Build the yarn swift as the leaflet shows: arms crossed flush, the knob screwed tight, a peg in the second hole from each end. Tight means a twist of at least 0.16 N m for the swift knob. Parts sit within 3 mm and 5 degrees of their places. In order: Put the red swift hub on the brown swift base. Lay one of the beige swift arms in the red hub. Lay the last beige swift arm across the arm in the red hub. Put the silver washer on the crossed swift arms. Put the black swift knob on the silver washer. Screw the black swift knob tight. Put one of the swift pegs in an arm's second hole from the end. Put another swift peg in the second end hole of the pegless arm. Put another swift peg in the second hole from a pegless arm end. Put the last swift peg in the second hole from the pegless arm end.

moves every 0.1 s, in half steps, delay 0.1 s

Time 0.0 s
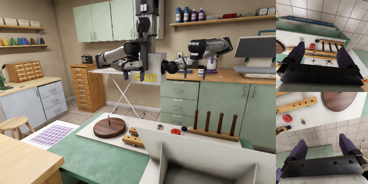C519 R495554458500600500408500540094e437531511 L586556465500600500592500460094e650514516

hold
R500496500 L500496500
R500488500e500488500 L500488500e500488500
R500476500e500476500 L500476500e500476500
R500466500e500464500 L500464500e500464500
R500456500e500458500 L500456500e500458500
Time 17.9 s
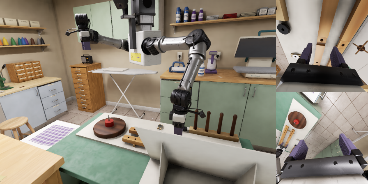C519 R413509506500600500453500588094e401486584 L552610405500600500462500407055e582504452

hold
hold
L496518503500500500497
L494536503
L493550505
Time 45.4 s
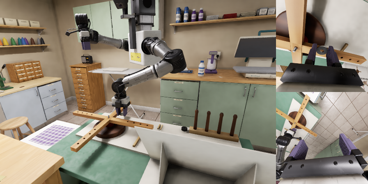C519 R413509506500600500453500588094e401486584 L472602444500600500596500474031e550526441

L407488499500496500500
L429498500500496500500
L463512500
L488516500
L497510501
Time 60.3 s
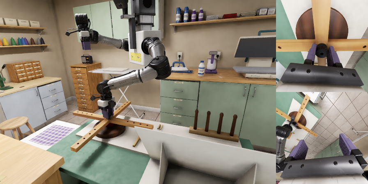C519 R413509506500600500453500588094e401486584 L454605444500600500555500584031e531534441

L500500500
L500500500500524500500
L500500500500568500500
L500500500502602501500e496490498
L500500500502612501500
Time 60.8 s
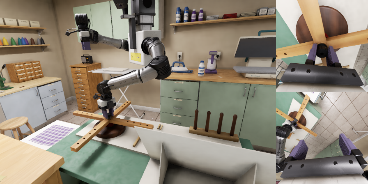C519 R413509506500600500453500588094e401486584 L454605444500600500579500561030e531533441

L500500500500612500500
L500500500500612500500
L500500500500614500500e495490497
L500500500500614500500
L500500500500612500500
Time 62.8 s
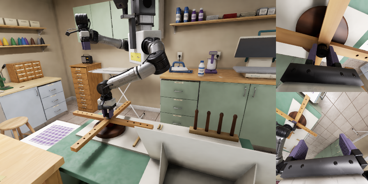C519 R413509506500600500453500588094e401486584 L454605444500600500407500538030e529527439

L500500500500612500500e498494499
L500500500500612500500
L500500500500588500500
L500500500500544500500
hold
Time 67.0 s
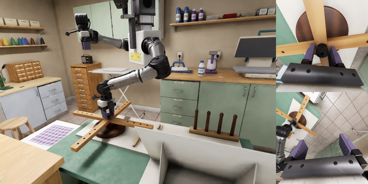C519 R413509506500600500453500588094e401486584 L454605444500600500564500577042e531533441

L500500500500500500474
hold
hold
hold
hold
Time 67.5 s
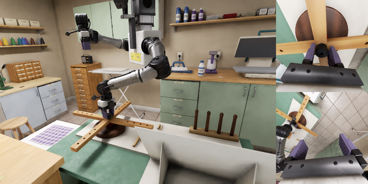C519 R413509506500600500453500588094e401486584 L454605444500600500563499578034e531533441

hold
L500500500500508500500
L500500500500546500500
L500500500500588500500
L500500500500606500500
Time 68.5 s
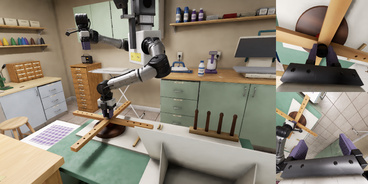C519 R413509506500600500453500588094e401486584 L454605444500600500594500465029e531532440

L500500500500612500500
L500500500500610500500
L500500500500610500500e496492498
L500500500500610500500
L500500500500610500500
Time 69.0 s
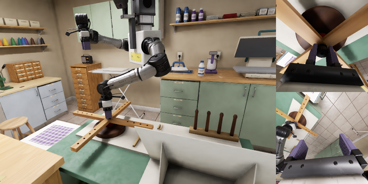C519 R413509506500600500453500588094e401486584 L454605444500600500519500402029e530530440

L500500500500612500500
L500500500501612498500e496492498
L500500500501610498500
L500500500500610500500
L500500500500612500500
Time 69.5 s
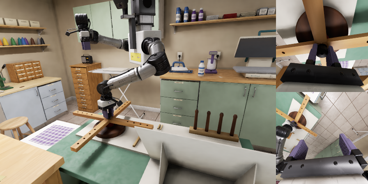C519 R413509506500600500453500588094e401486584 L454605444500600500426500433029e529528440

L500500500500612500500e496488498
L500500500500610500500
L500500500501610498500
L500500500501610498500
L500500500500612500500
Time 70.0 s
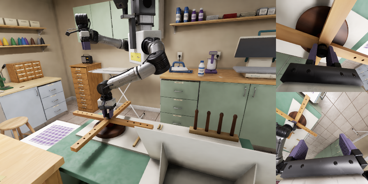C519 R413509506500600500453500588094e401486584 L454605444500600500404500529029e529527439

L500502500500612500500
L500502500501610498500e494492499
L500502500500602500500
L500500500500566500500
hold
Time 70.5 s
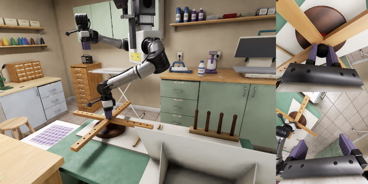C519 R413509506500600500453500588094e401486584 L454605444500600500470500595029e528525439

L500500500500504500500
hold
hold
L500500500500500500514
hold
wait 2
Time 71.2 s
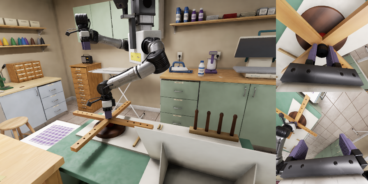C519 R413509506500600500453500588094e401486584 L454605444500600500474500597034e528525439

hold
hold
L500500500500492500500
L500500500500454500500
L500500500500414500500
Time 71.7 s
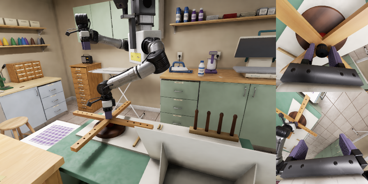C519 R413509506500600500453500588094e401486584 L454605444500600500468500595043e528526439

L500502500500394500500e500502500
L500502500500390500500
L500500500500390500500
L502500501501388498500
L500500500500388500500
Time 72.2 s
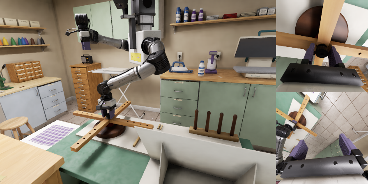C519 R413509506500600500453500588094e401486584 L454606444500600500404499526043e529527439

L498500499500390500500e500500500
L500500500500390500500
L500498500500390500500
L502500501500390500500
L500500500500390500500
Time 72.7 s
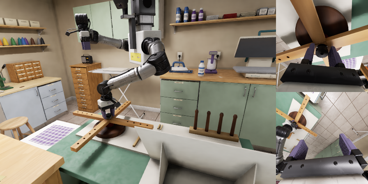C519 R413509506500600500453500588094e401486584 L454605444500600500428500431043e530528439

L500500500501388498500e497502501
L500500500500388500500
L498500499500390500500
L500502500500390500500
L500500500500388500500
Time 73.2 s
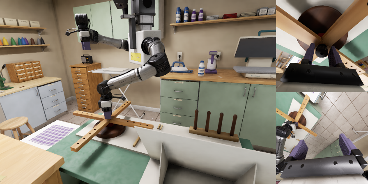C519 R413509506500600500453500588094e401486584 L454606444500600500521500402043e530530440

L500500500500388500500e500500500
L500500500500390500500
L500500500500390500500
L502500501500390500500
L500500500500390500500
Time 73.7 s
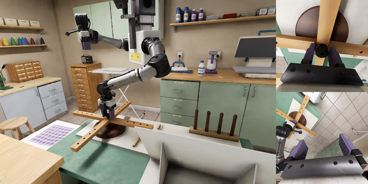C519 R413509506500600500453500588094e401486584 L454606444500600500595500468043e530531440

L500500500500390500500
L500500500500390500500e500502500
L500500500500388500500
L500500500500396500500
L502500501500436500500
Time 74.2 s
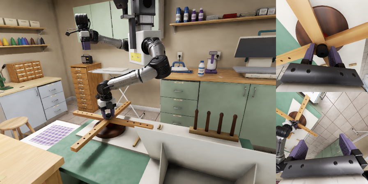C519 R413509506500600500453500588094e401486584 L454605444500600500577500564043e531533441

L500500500500476500500
hold
L499500502500500500473
hold
L500500500
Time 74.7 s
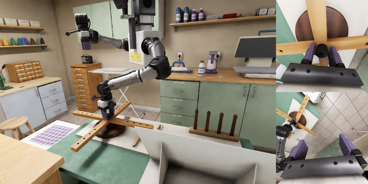C519 R413509506500600500453500588094e401486584 L454605444500600500563500578043e531534441

hold
hold
hold
hold
hold
L500500500500508500500
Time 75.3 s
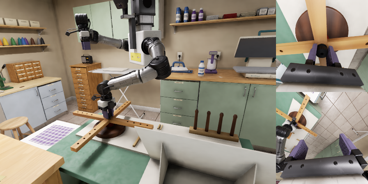C519 R413509506500600500453500588094e401486584 L454605444500600500563500578029e531534441

L500500500500546500500
L500500500500588500500
L500500500500606500500e495488497
L500500500500610500500
L500500500500610500500
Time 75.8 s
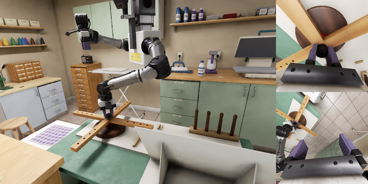C519 R413509506500600500453500588094e401486584 L454605444500600500594500535029e531533441

L500500500500610500500
L500500500500612500500
L500500500500612500500e496490498
L500500500500610500500
L500500500500610500500
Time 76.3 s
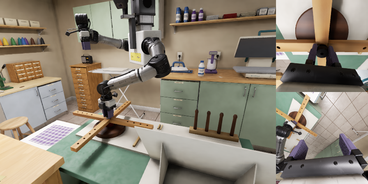C519 R413509506500600500453500588094e401486584 L454606444500600500579500438029e530531440

L500500500500612500500
L500500500500612500500
L500500500500610500500e495490497
L500500500500610500500
L500500500500612500500
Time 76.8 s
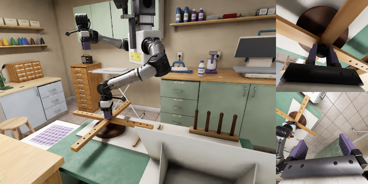C519 R413509506500600500453500588094e401486584 L454606444500600500488500401029e530529440

L500500500500612500500
L500500500501610498500
L500500500500610500500e494492499
L500500500500610500500
L500500500500612500500
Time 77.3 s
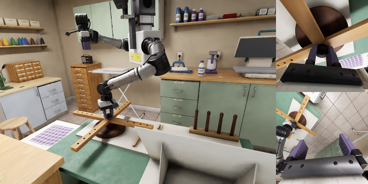C519 R413509506500600500453500588094e401486584 L454606444500600500409500459029e529528439

L500500500500612500500
L500500500500610500500
L500500500500610500500e496490498
L500500500500612500500
L500500500500612500500
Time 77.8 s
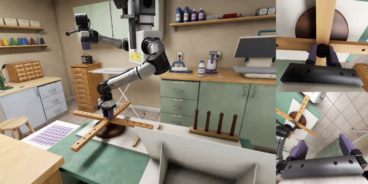C519 R413509506500600500453500588094e401486584 L454606444500600500418500557029e529527439

L500500500500602500500
L500500500500564500500
L500500500500524500500
hold
hold
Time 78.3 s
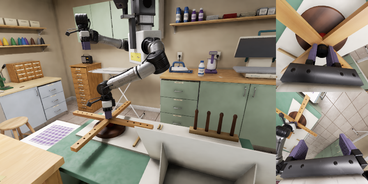C519 R413509506500600500453500588094e401486584 L454606444500600500474500597029e528526439

L500500500500500500514
L500500500500500500513
hold
hold
hold
hold
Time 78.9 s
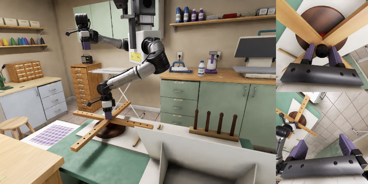C519 R413509506500600500453500588094e401486584 L454606444500600500474500597043e528526439

L500500500500492500500
L500500500500456500500
L500500500500416500500e500500500
L500500500500394500500
L500500500500390500500
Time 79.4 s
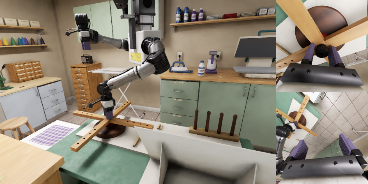C519 R413509506500600500453500588094e401486584 L454606444500600500445500584042e528526439

L502502501500390500500
L500500500500392500500e500500500
L500500500500392500500
L498498499500392500500
L500500500501392498500
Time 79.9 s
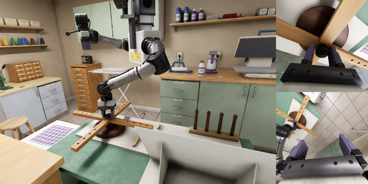C519 R413509506500600500453500588094e401486584 L454606444499600500400499498042e529527439

L500500500500390500500
L500500500500390500500e500502500
L502502501500392500500
L498500499500392500500
L500500500500390500500
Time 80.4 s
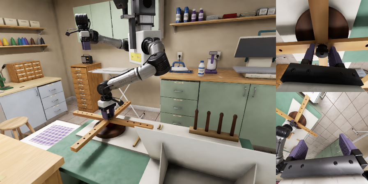C519 R413509506500600500453500588094e401486584 L454606444500600500448500414042e530529440

L500500500500392500500
L502500501500392500500e497502501
L500500500500392500500
L498498499500390500500
L500500500500390500500
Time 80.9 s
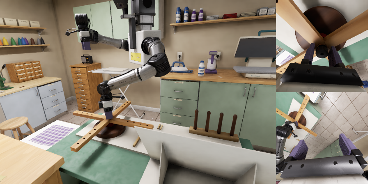C519 R413509506500600500453500588094e401486584 L454606444500600500545500411042e530530440

L500500500500392500500
L500500500500392500500e500502500
L500500500500390500500
L500500500500390500500
L500500500500392500500
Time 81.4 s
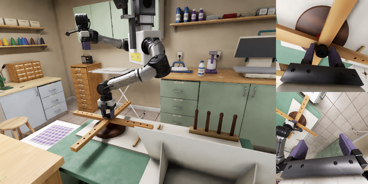C519 R413509506500600500453500588094e401486584 L454606444500600500600500491042e530532440

L500502500500392500500
L500500500500398500500e502502501
L502500501500436500500
L500498500500476500500
L500500500
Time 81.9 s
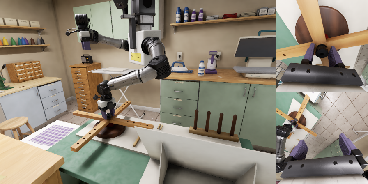C519 R413509506500600500453500588094e401486584 L454606444500600500571500571042e531533441

L500500500500500500474
hold
hold
hold
hold
hold
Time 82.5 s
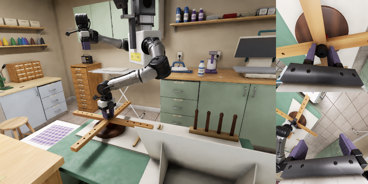C519 R413509506500600500453500588094e401486584 L454606444500600500569500572032e531533441

hold
hold
L500500500500508500500
L500500500500544500500
L500500500500582500500
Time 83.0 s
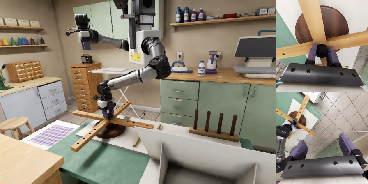C519 R413509506500600500453500588094e401486584 L454606444500600500574500568030e531533441

L500500500500600500500
L500500500500604500500e496492498
L500500500500604500500
L500500500500604500500
L500500500500604500500
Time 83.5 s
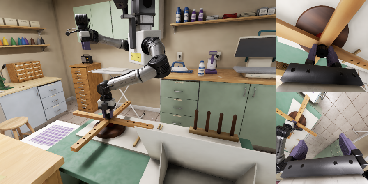C519 R413509506500600500453500588094e401486584 L454606444500600500598500482030e531532440

L500500500502604501500e495490497
L500500500502604501500
L500500500500604500500
L500500500500604500500
L500500500500606500500
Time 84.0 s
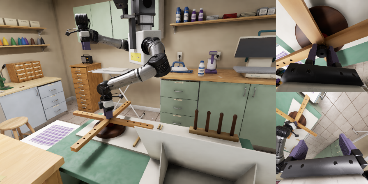C519 R413509506500600500453500588094e401486584 L454606444500600500542500409030e530530440

L500500500500606500500e496490498
L500500500500604500500
L500500500500604500500
L500500500500604500500
L500500500500604500500
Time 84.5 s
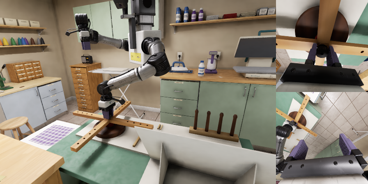C519 R413509506500600500453500588094e401486584 L454606444500600500448499414030e530529440

L500500500501604498500
L500500500501604498500e492490498
L500500500500604500500
L500500500500604500500
L500500500500604500500
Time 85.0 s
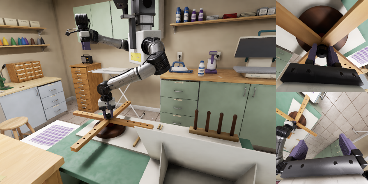C519 R413509506500600500453500588094e401486584 L454606444499600500400499494030e529527439

L500500500500604500500
L500500500500606500500e494492499
L500500500500606500500
L500500500500600500500
L500500500500580500500
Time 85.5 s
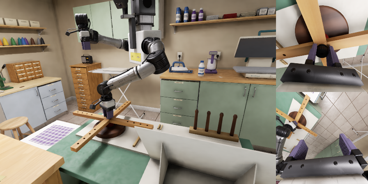C519 R413509506500600500453500588094e401486584 L454606444500600500438500579030e528526439

L500500500500558500500
L500500500500536500500
L500500500500520500500
hold
hold
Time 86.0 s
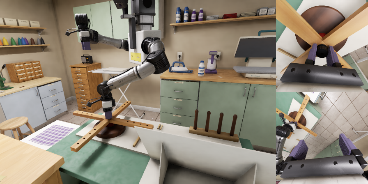C519 R413509506500600500453500588094e401486584 L454606444500600500474500597030e528526439

L500500500500500500514
L500500500500500500511
hold
hold
hold
hold
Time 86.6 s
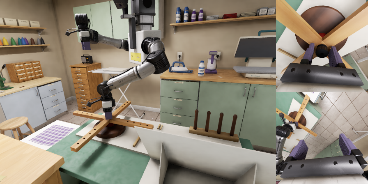C519 R413509506500600500453500588094e401486584 L454606444500600500474500597041e528526439

L500500500500494500500
L500500500500458500500
L500500500500418500500e496500500
L500502500500398500500
L500500500500394500500
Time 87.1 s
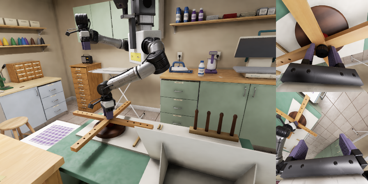C519 R413509506500600500453500588094e401486584 L454606444500600500438500579041e528526439

L500500500500394500500
L500500500500396500500
L500500500500396500500e500502500
L500500500501394498500
L500498500500394500500
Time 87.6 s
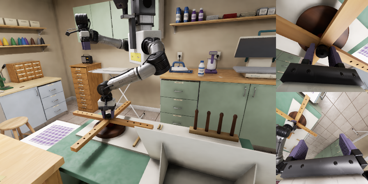C519 R413509506500600500453500588094e401486584 L454606444500600500400500493041e529527439

L500500500500396500500
L500500500500396500500
L500500500500394500500e497502501
L500502500500394500500
L500500500500394500500
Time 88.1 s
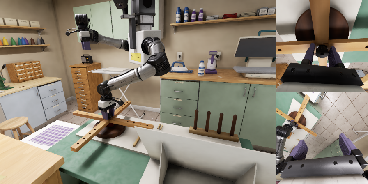C519 R413509506500600500453500588094e401486584 L454606444500600500450500413041e530529440

L500500500501396498500
L500500500500396500500
L500500500500394500500e500502500
L500500500500394500500
L500500500500396500500
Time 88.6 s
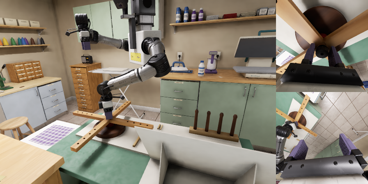C519 R413509506500600500453500588094e401486584 L454606444500600500544500410041e530530440

L500500500500396500500
L500500500500394500500
L500500500500402500500e500500500
L500500500500438500500
hold
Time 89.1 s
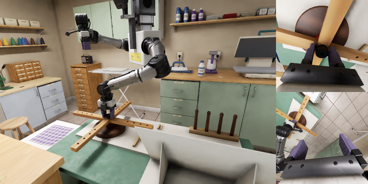C519 R413509506500600500453500588094e401486584 L454606444500600500598500480041e530532440

hold
L500500500500500500474
hold
hold
hold
hold
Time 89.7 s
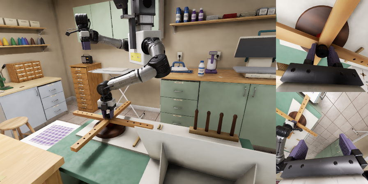C519 R413509506500600500453500588094e401486584 L454606444500600500599500484030e530532440

hold
L500500500500508500500
L500500500500546500500
L500500500500588500500
L500500500500608500500
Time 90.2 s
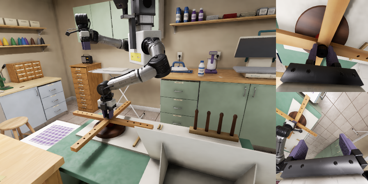C519 R413509506500600500453500588094e401486584 L454606444500600500593500462028e530532440

L500500500500612500500
L500500500500612500500e496490498
L500500500500612500500
L500500500500612500500
L500500500500614500500
